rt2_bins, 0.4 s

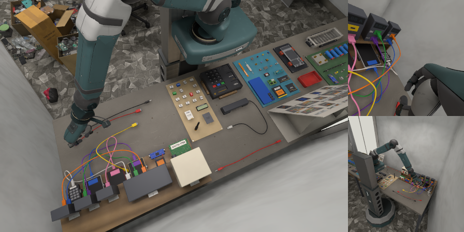R 211 -595 973, -8 -3 -100, 34 -94 0, 5, tips 17 32 107, 19 62 108, 6 44 72. Base. Camera 520 -355 1690, -33 18 -93, 40 92 3

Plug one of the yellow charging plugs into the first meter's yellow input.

0 182 133 104 125 135 161 237 128 128 128 127 127 128 128 128 128 128 128 128
